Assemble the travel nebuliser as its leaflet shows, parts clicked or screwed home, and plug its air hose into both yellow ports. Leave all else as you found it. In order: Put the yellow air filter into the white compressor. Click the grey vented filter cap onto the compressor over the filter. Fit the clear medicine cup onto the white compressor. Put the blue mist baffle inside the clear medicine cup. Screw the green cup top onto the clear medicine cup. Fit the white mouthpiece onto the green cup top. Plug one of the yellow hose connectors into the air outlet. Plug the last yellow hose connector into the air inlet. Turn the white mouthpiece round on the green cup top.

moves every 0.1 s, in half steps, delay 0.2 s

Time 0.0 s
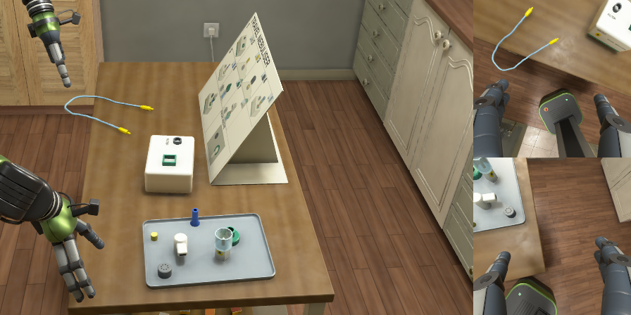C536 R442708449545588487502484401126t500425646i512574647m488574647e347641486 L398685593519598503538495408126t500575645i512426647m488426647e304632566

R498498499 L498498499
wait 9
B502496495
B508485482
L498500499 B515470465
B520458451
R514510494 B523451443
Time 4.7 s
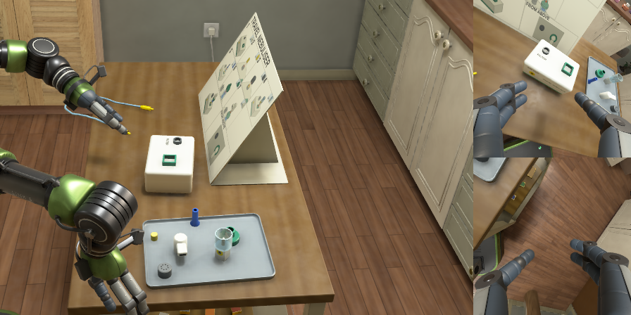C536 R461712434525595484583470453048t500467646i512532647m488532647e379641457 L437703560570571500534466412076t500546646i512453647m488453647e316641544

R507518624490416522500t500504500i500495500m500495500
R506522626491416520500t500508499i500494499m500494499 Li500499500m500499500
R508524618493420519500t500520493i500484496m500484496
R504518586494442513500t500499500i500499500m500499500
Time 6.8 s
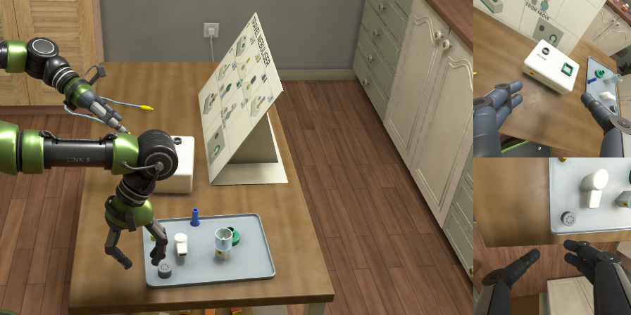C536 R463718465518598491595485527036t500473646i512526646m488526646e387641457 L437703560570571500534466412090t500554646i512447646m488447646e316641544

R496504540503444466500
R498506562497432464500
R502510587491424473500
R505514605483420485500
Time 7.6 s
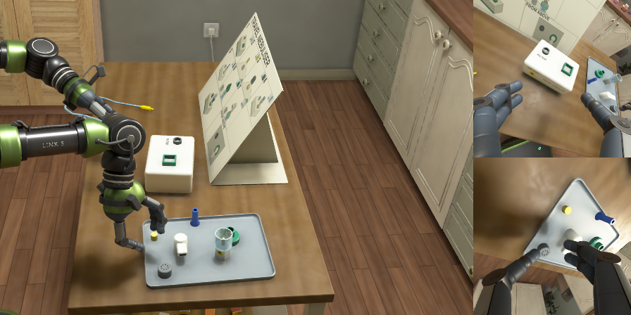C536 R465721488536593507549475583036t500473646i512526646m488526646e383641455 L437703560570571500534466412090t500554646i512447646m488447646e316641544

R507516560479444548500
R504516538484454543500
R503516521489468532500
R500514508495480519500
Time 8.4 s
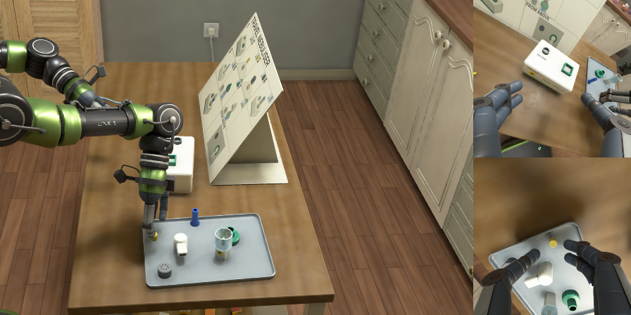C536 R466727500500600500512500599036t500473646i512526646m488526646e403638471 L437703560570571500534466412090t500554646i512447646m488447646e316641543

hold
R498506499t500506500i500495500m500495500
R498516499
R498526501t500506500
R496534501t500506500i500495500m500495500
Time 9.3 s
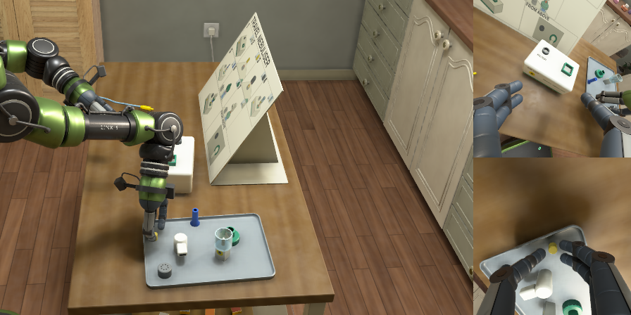C536 R465733501500600500512500599018t500483646i512518647m488518647e406637473 L437703560570571500534466412090t500554646i512447646m488447646e316641543

Rt500506500i500495500m500495500
Rt500506500i500495500m500495500
Rt500501500i500495500m500495500
Rt500503498i500498499m500498499
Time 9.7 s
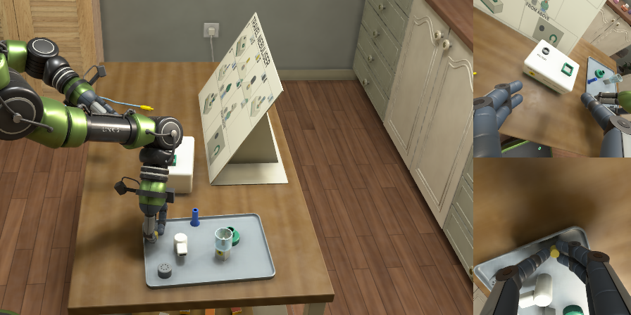C536 R465735501500600500512500599007t500489646i512513647m488513647e407637473 L437703560570571500534466412090t500554646i512447646m488447646e316641543

Rt500506497i500496498m500497498
Ri500497498
Rt500507497i500496498m500496498
Rt500506498
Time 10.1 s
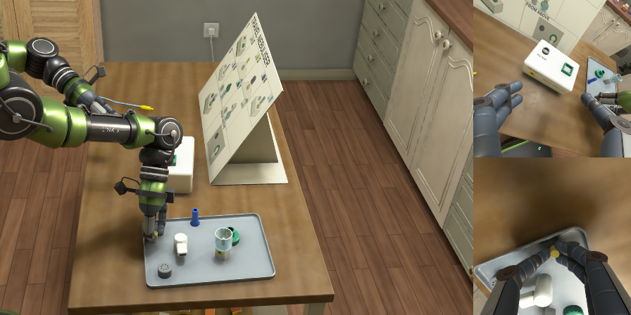C536 R465735501500600500512500599006t500490645i512512646m488513646e407637473 L437703560570571500534466412090t500554646i512447646m488447646e316641543

Rm500495499
hold
R498494499
R498484499
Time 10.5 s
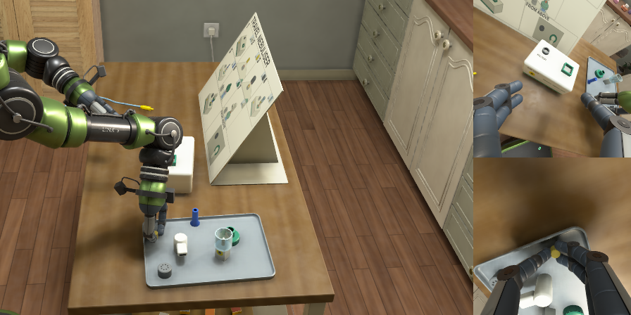C536 R465735501500600500512500599005t500491645i512512646m488513647e407637473 L437703560570571500534466412090t500554646i512447646m488447646e316641543

R500466508500492500500
R500444523500478500500
R503428550500458500500
R506422580500440500500
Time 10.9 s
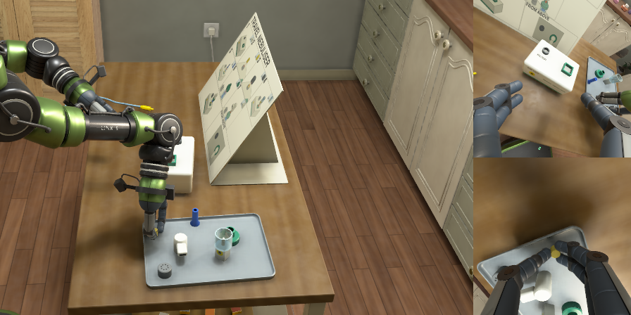C536 R465731502500600500508500600005t500490645i512512646m488513647e405637472 L437703560570571500534466412090t500554646i512447646m488447646e316641543

R509426608500428500500
R512434627500422500500
R511446637500420500500
R514456644502420501500
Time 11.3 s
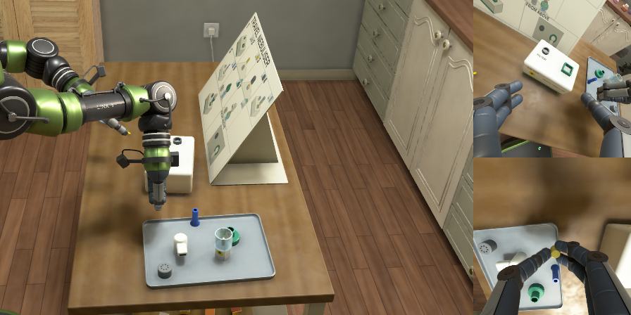C536 R467719517500600500472500596005t500490645i512512646m488513647e404637476 L437703560570571500534466412090t500554646i512447646m488447646e316641543

R513466646502420501500
R513472646502418499500
R511478646502418499500
R512484642501416498500
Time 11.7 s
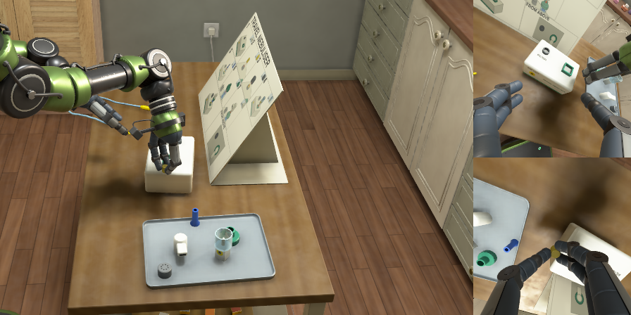C536 R470712544500600500428500569005t500490645i512512646m488513647e408632488 L437703560570571500534466412090t500554646i512447646m488447646e316641543

R512492636501416498500
R511500623502414499500
R509506600502420501500
R505512567502430501500
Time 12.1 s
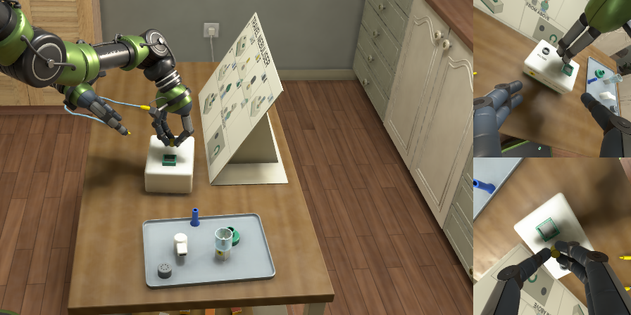C536 R472711564500600499406500534005t500490645i512512646m488513647e412624502 L437703560570571500534466412090t500554646i512447646m488447646e316641543

R502514538502448501500
R500516516502466499500
R500510506
hold
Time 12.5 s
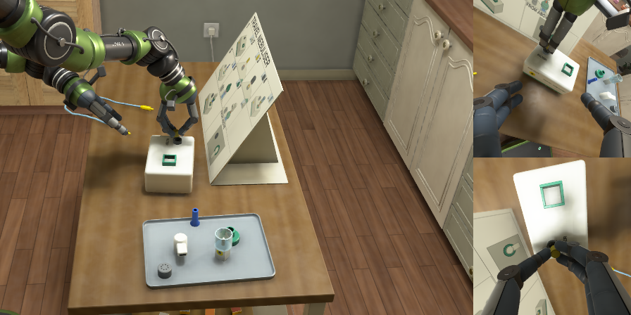C536 R472714574500600500400500499005t500491645i512512646m488513647e414620507 L437703560570571500534466412090t500554646i512447646m488447646e316641543

hold
R499500498
Rt500505498i500496499m500494498
hold
R499498498
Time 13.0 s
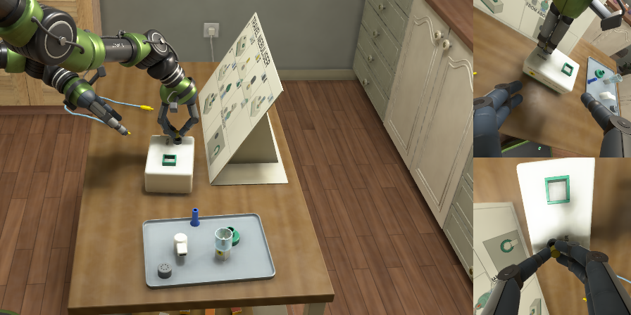C536 R472715574500600500400500498005t500490645i512512646m488513647e415620507 L437703560570571500534466412090t500554646i512447646m488447646e316641543

hold
R501500498501500504500
R503502495499500512500
R506504493498500514500
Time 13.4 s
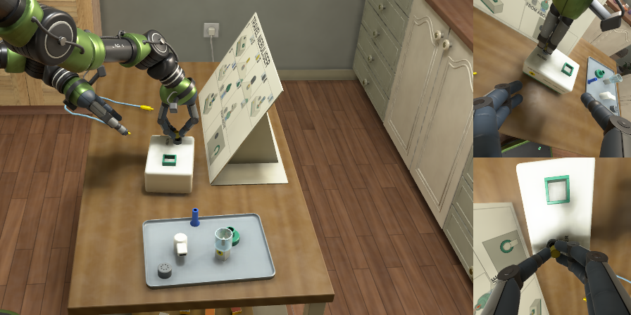C536 R472715574500600500400500498005t500490645i512512647m488512647e415619507 L437703560570571500534466412090t500554646i512447646m488447646e316641543

R505504495499500510500
R501504496
R499504498
R497504497
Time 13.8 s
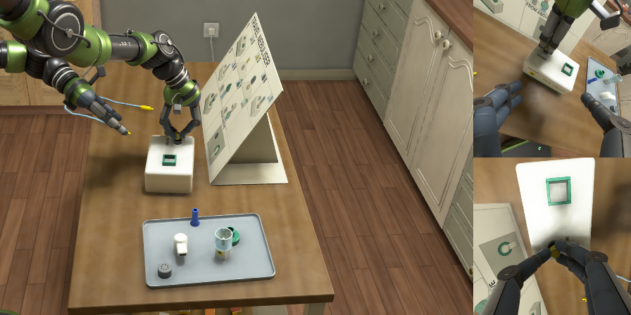C536 R473716574493600500400493498005t500490645i512512647m488512647e418616510 L437703560570571500534466412090t500554646i512447646m488447646e316641543

R497506497
R499504498
hold
hold
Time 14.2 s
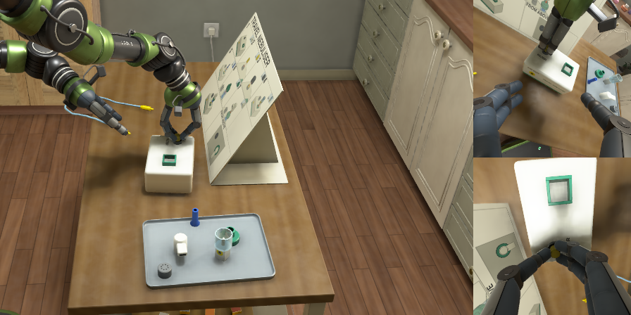C536 R473717573493600500400493498005t500490645i512512647m488512647e420614512 L437703560570571500534466412090t500554646i512447646m488447646e316641543

hold
hold
R499498498500498500500t500502499i500498499m500497499
Rt500501500i500499500m500499500
R499496498500496500500t500499500i500502500m500502500
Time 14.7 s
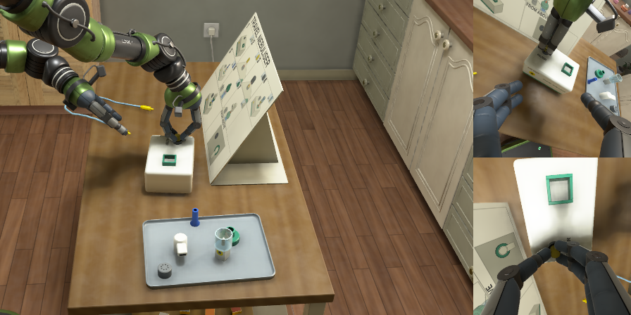C536 R473717574493600500400493498005t500490645i512512647m488512647e420613512 L437703560570571500534466412090t500554646i512447646m488447646e316641543

Rt500497500i500503500m500503500
R499496498500496500500t500496500i500505500m500504500
Rt500490500i500509500m500508500
R497498497500496500500t500483500i500516500m500515500
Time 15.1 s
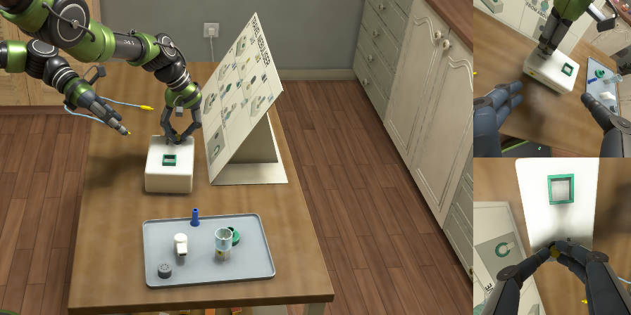C536 R474717574493600500400493496011t500487646i512515647m488515647e420614512 L437703560570571500534466412090t500554646i512447646m488447646e316641543

R497496495501496498500t500478500i500520500m500520500
R496488491502498492500i500514500m500515500
R497476479502502486500
R497470448501512488500
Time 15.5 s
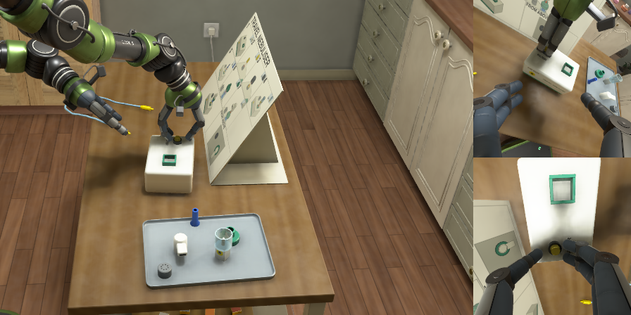C536 R473717574494600499400494494044t500470646i512531647m488530647e418616510 L437703560570571500534466412090t500554646i512447646m488447646e316641543

R496472414500522492500
R497480377501528496500
R499488355501530498500
R501496339500530500500
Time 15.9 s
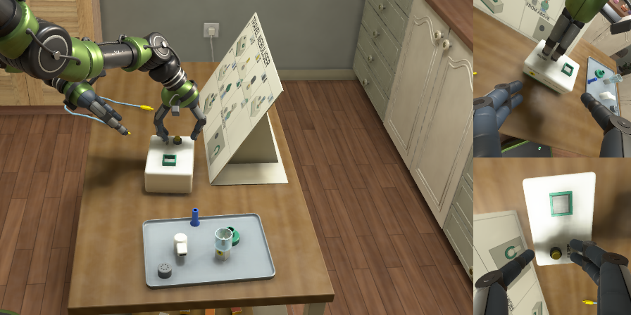C536 R473713565500600500400500501055t500463646i512535647m488535647e410629495 L437703560570571500534466412090t500554646i512447646m488447646e316641543

R500500335499528502500
R500504335499528502500
R500508337498528499500
R500512337498528499500
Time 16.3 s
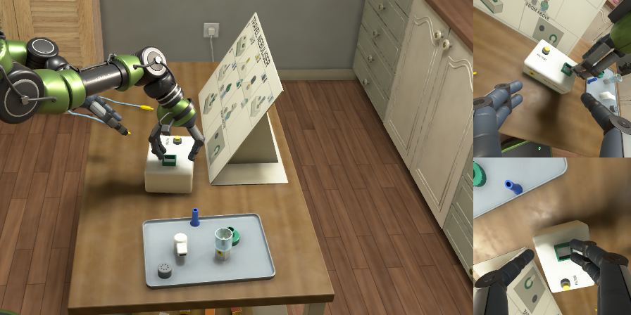C536 R474712540500600501402499518055t500463646i512535647m488535647e401637476 L437703560570571500534466412090t500554646i512447646m488447646e316641543

R498514336498528499500
R499518338498528499500
R499524338498528499500
R499530340498530499500
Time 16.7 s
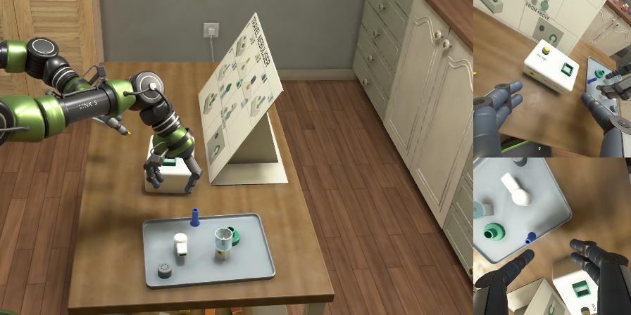C536 R474714513500600501406499533055t500463646i512535647m488535647e392641463 L437703560570571500534466412090t500554646i512447646m488447646e316641543

R497538346498532499500
R498544365498532499500
R498548392498530499500
R498544429498524499500
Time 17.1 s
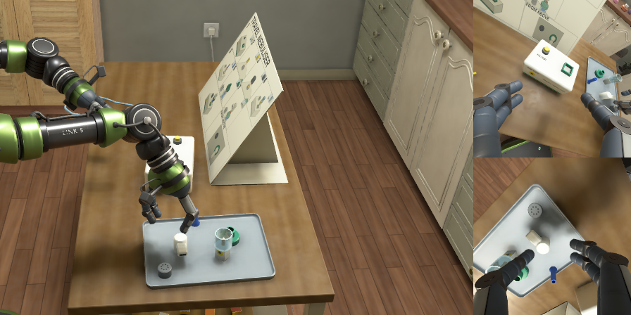C536 R474719487500600501413499549055t500463646i512535647m488535647e385641457 L437703560570571500534466412090t500554646i512447646m488447646e316641544

R498536460500518500500
R498522483
hold
R499502498
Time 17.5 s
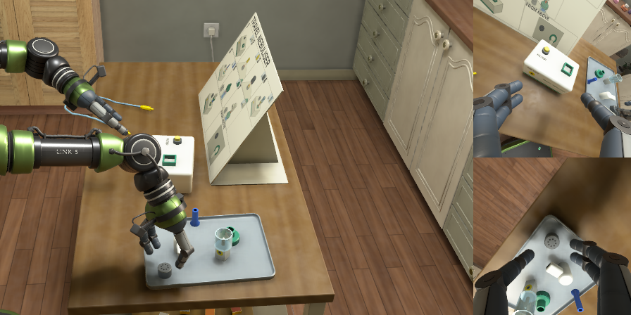C536 R474727475499600501420499560055t500463646i512535647m488535647e385641457 L437703560570571500534466412090t500554646i512447646m488447646e316641544

R498500499
hold
hold
R498506499t500505500i500495500m500495500
R498514499
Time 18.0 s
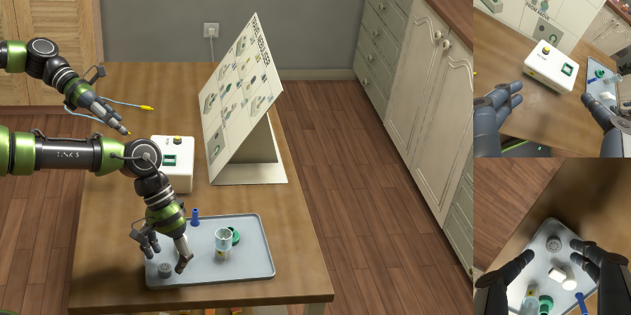C536 R474728475499600501420499561055t500463646i512535647m488535647e385641457 L437703560570571500534466412090t500554646i512447646m488447646e316641544

R496524501t500505500i500495500m500495500
R496532501t500506500i500495500m500494500
R496532501t500506500i500495500m500494500
R496528501t500506500i500495500m500494500
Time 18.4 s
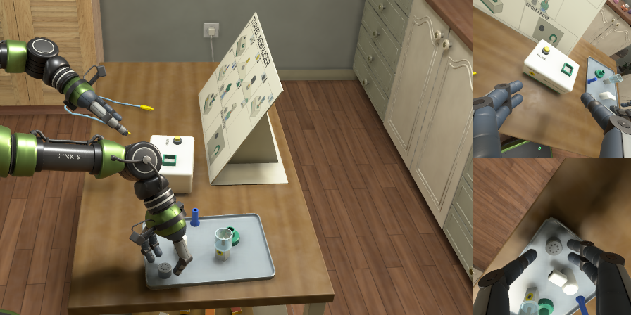C536 R474731475499600501420499561044t500469646i512530647m488530647e386641457 L437703560570571500534466412090t500554646i512447646m488447646e316641544

R496520499t500506500i500495500m500494500
R498512499t500506500i500495500m500494500
Rt500506500i500495500m500494500
Rt500506500i500495500m500494500
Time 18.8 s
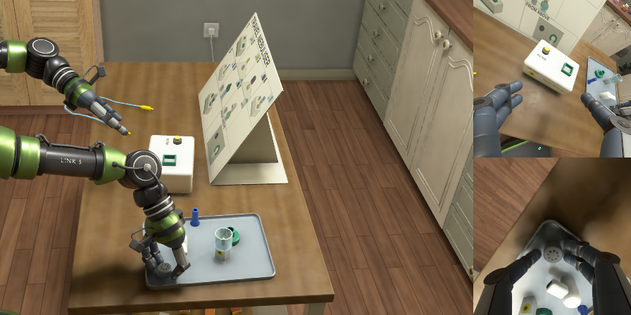C536 R474735475499600501420499561030t500476646i512524647m488523647e388641458 L437703560570571500534466412090t500554646i512447646m488447646e316641544

Rt500506500i500495500m500494500
Rt500501500i500495500m500499500
Rt500503499i500499500m500497499
Rt500506498i500497499m500495498
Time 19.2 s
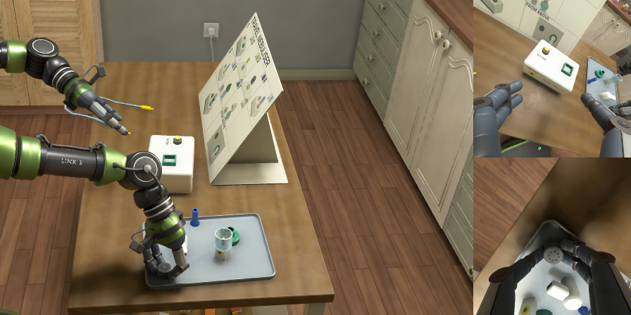C536 R474735475499600501420499561023t500480646i512520647m488520648e388641458 L437703560570571500534466412090t500554646i512447646m488447646e316641544

Rt500510496i500495498m500492497
Rt500511496i500493497m500492497
Rm500492497
Rt500509497m500491497
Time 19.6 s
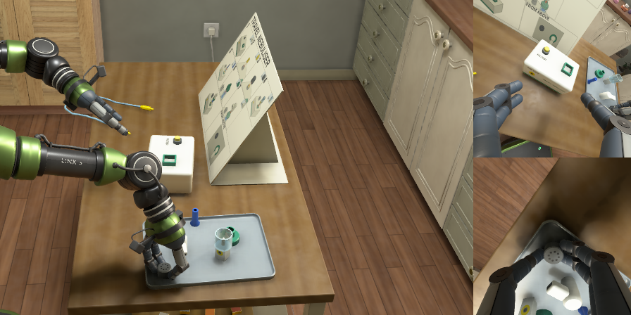C536 R474735475499600501420499561021t500481645i512520647m488520647e388641458 L437703560570571500534466412090t500554646i512447646m488447646e316641544

R498494499
R498484501
R497466510501496498500
R497444526499488498500
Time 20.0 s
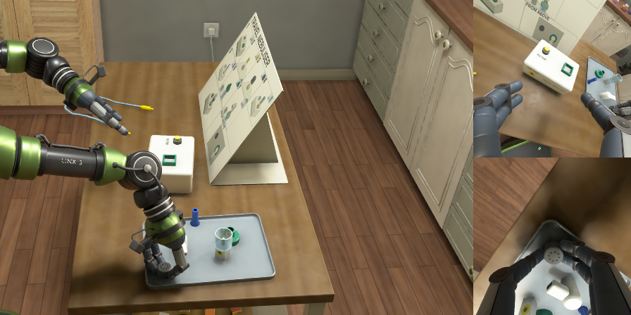C536 R474735475499600501420499561021t500481645i512519646m488519647e388641458 L437703560570571500534466412090t500554646i512447646m488447646e316641544

R497430557498474499500
R496430592500462500500
R496436623500454500500
R496446642500452500500
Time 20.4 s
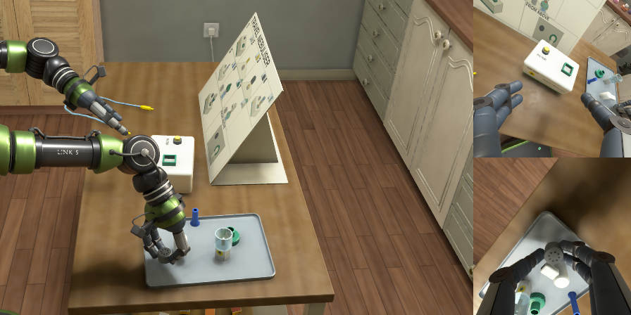C536 R474725483500600500414500551021t500481645i512519646m488519647e385641457 L437703560570571500534466412090t500554646i512447646m488447646e316641544

R495456652502452501500
R495464654502454501500
R495468654502456501500
R495472654502456501500
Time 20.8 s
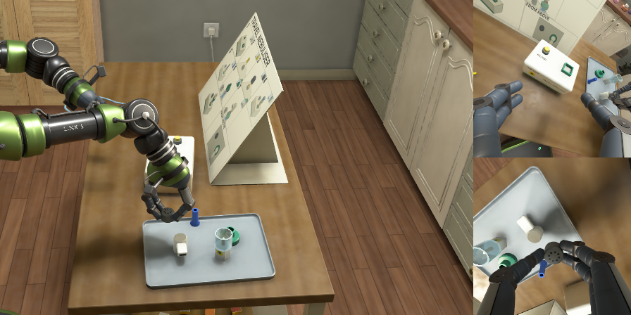C536 R473717510500600500403500523021t500481645i512519646m488519647e390641461 L437703560570571500534466412090t500554646i512447646m488447646e316641544

R494474656502456501500
R494476656502456501500
R494478656502456501500
R496480656502454501500
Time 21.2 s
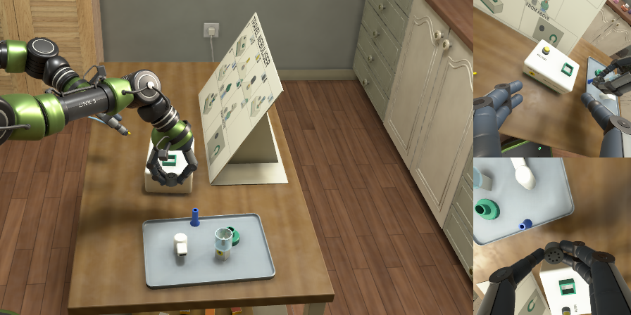C536 R473713532500600500400500501021t500481645i512519646m488519647e397639471 L437703560570571500534466412090t500554646i512447646m488447646e316641543

R494482656502450501500
R495486654502446501500
R495492637502444499500
R496502609502446499500
